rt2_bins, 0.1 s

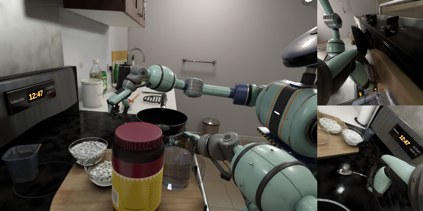R 729 -52 71, -1 -2 -100, 78 62 -2, 0, tips 17 37 106, 19 54 108, 6 45 65, -10 42 58. L 524 128 40, 91 -1 -41, 1 100 0, 33, tips 15 -13 124, 15 -80 125, 6 -44 71, -10 -40 63. Camera 536 674 371, 3 -95 -30, -100 -5 6

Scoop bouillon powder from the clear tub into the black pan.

0 128 128 128 128 128 128 255 128 128 128 128 128 128 128 128 128 128 128 128 128 128 128 128 128 128 206 128 128 128 128 128 128 128 128 128 128 128 128
